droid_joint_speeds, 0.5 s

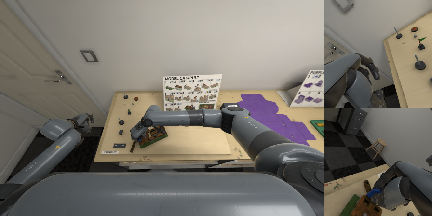R joints 51 23 -82 96 83 -48 -49, 341 138 109, -5 6 -100, -49 87 8, 0, tips 17 40 123, 24 57 125, 6 55 125, -14 43 56. L joints -36 57 -1 127 19 -50 49, 393 421 183, 0 0 -100, -96 -26 0, 10, tips 17 -28 108, 26 -65 109, 6 -44 75, -13 -40 66. Torso joints 871. Base. Head 0 56. Camera 121 0 774, 56 0 -83, 0 -100 0

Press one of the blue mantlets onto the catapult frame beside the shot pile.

[-0.01, -0.02, -0.01, -0.03, 0.00, 0.01, -0.02, 1.00, 0.000, 0.000, 0.000, 0.000, 0.000, 0.000, 0.000, 0.000, 0.000, 0.000, 0.000, 0.000, 0.00, 0.00, 0.00, 0.00, 0.00, 0.00, 0.00, 0.89, 0.000, 0.000, 0.000, 0.000, 0.000, 0.000, 0.000, 0.000, 0.000, 0.000, 0.000, 0.000, 0.000, 0.000, 0.000, 0.000, 0.00, 0.00]
